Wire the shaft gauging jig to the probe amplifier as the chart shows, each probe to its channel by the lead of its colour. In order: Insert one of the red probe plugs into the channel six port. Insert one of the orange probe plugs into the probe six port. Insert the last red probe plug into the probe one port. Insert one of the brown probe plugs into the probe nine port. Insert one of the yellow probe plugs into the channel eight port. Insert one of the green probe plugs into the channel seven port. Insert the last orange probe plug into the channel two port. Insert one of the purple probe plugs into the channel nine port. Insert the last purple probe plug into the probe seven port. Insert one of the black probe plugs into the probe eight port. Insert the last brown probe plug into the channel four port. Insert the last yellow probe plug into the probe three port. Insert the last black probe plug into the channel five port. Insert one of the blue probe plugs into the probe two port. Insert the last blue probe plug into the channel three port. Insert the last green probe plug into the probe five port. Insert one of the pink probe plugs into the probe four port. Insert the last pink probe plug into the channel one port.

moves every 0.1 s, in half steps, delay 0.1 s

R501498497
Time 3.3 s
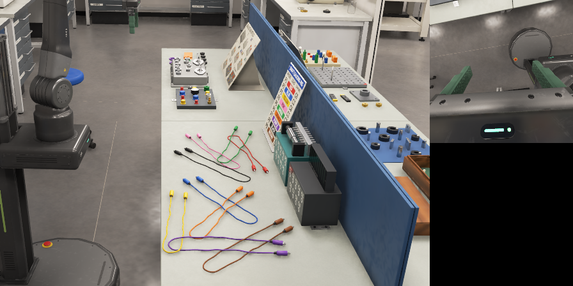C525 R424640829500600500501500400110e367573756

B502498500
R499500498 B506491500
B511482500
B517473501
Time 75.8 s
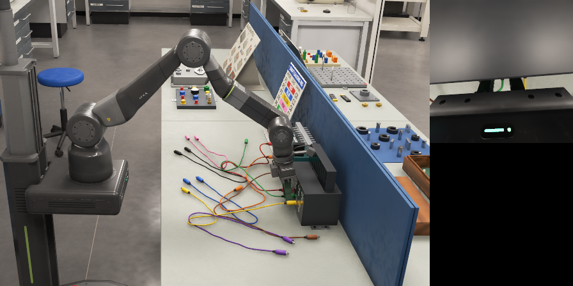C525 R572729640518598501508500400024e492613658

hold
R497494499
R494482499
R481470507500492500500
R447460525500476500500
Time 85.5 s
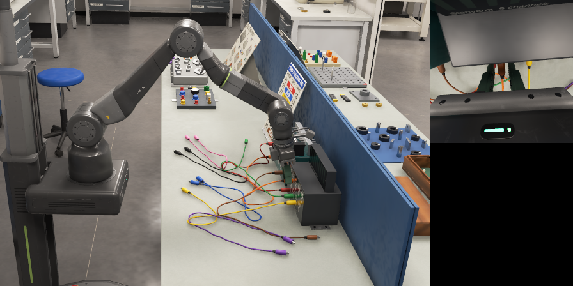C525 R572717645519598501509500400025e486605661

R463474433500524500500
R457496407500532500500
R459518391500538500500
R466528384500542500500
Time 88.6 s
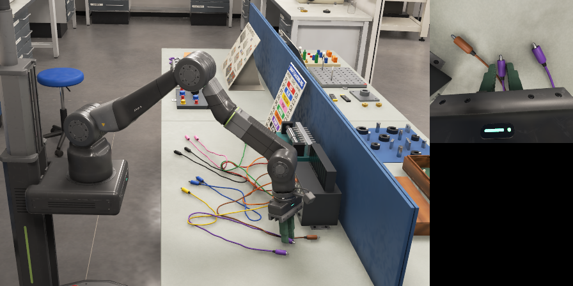C525 R567735586514598488436500423020e494622632

R498500501500500500480
hold
hold
hold
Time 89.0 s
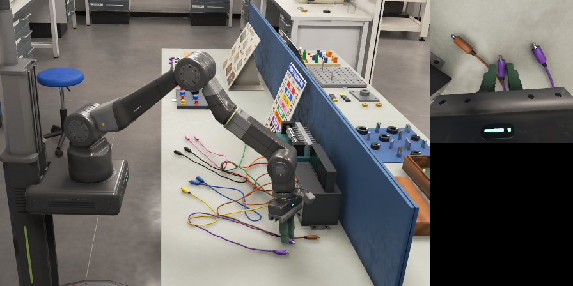C525 R567735586514598488436500423020e494622632

hold
hold
hold
hold
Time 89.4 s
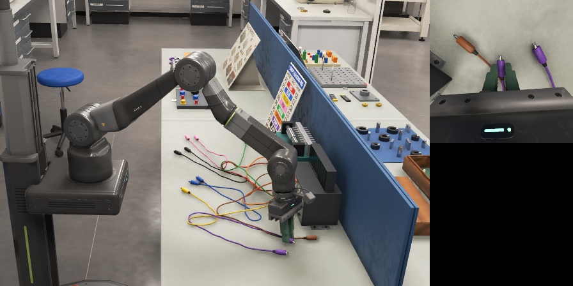C525 R567735586515598489436500423013e494622632

R496488500
R495472503498498501500
R484446519500486500500
R471432544500470500500
R461442578499444498500
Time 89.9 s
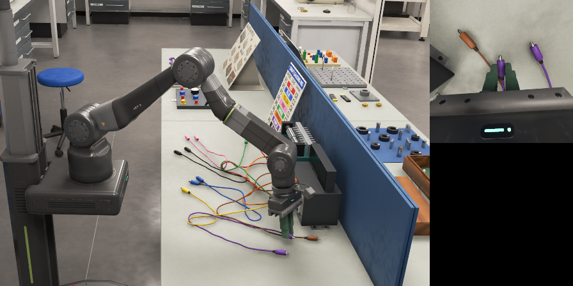C525 R565730588515598489439500421013e492618633

R465468606499424498500
R498486619500418500500
R534498613500426500500
R551520579500450500500
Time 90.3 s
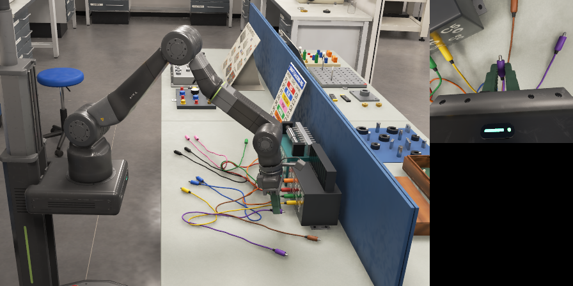C525 R560722607520598497484500401013e484606642

R544536541500474500500
R527534514
R514522503
R506508501
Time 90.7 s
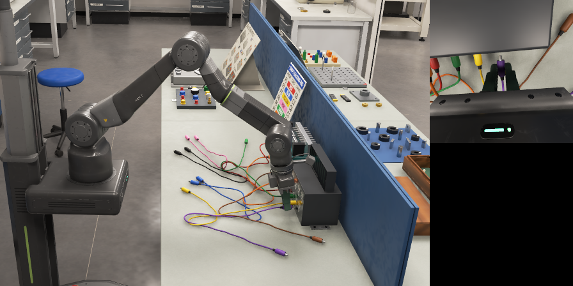C525 R569728619519598501509500400013e491612646

hold
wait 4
R497498499
hold
R497498499
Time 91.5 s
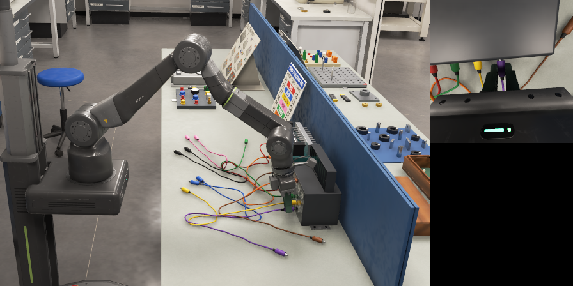C525 R570729619520598501508500400013e492613646

hold
hold
R501500502502500499500
R506500501501500497500
R510500501
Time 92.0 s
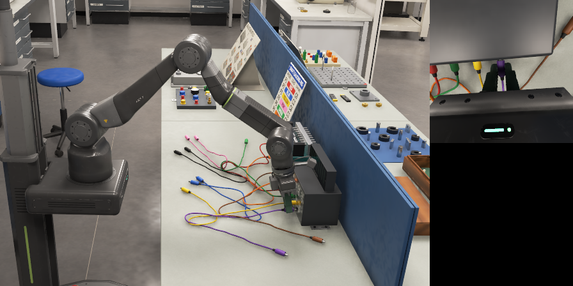C525 R570729618520598502508500400013e492614646

R511500503
R511500503
R510498501
R513500502
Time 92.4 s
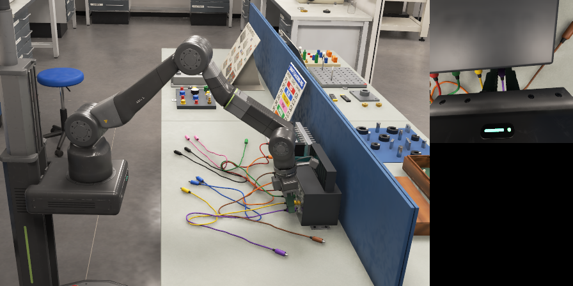C525 R573729619520598502508500400013e493615646

R514500501
R517500501
R517500501
R515500502500500496500
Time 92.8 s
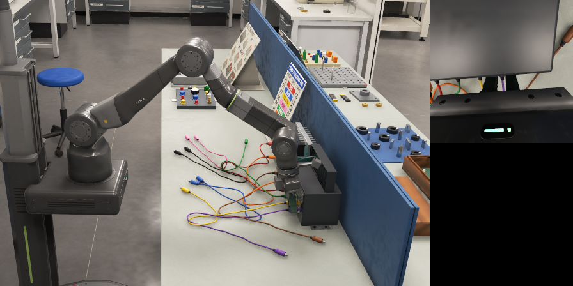C525 R574729619519598502509500400013e494616646

hold
R504500500
R502500499
R499500498
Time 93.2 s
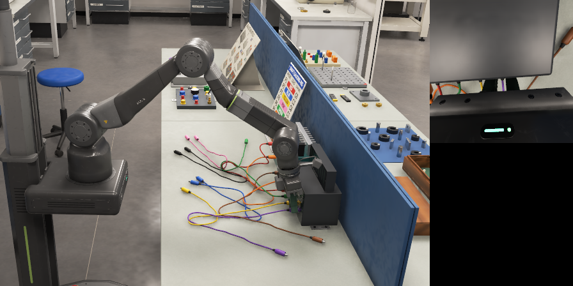C525 R575729619520598502509500400013e494617646

R497500499
hold
hold
R497500499500500500512
hold
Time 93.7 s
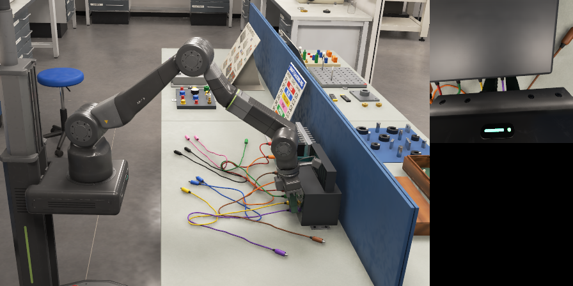C525 R575729619521598502509500400013e494616646

hold
hold
R498496501
R497486502
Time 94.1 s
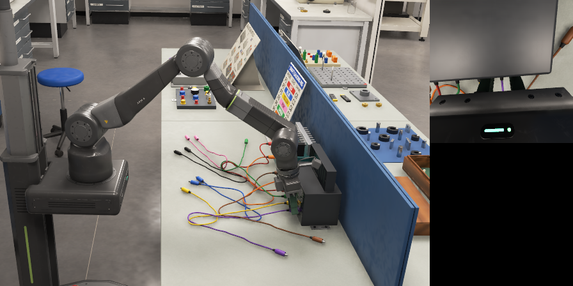C525 R574730619521598502509500400025e494616646

R491474496500502500500
R482462471500512500500
R472458440500524500500
R465476409501536502500
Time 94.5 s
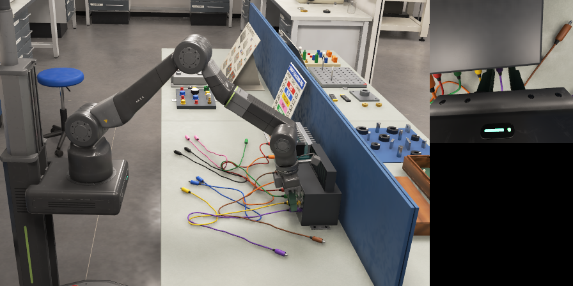C525 R573725616521598501505500400025e491613645

R463496391499542503500
R464506381499546503500
R465506383500546500500
R467506389500544500500
